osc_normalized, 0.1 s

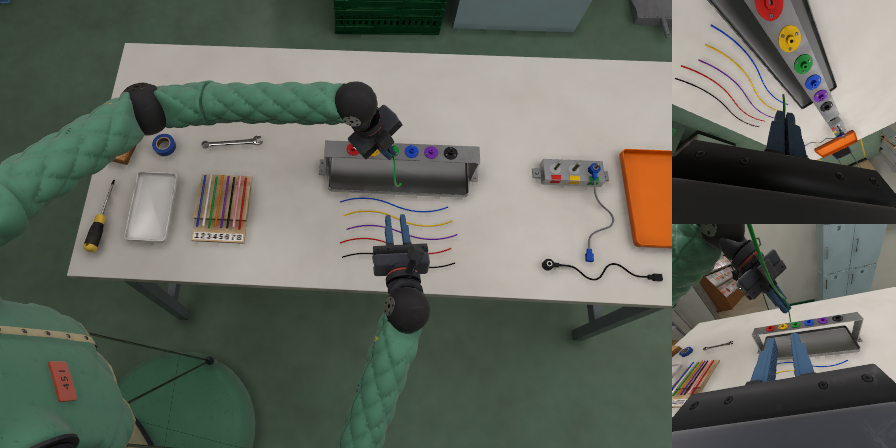R 810 -95 1052, 55 81 -23, 83 -56 0, 20. L 920 58 1016, 30 -25 -92, 95 5 30, 2. Camera 464 -369 2114, 21 30 -93, 80 -60 -1

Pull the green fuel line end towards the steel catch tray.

[0.032, 0.099, -0.101, -0.016, 0.007, -0.010, 0.63, 0.005, 0.069, -0.015, -0.051, 0.042, 0.084, 1.00]
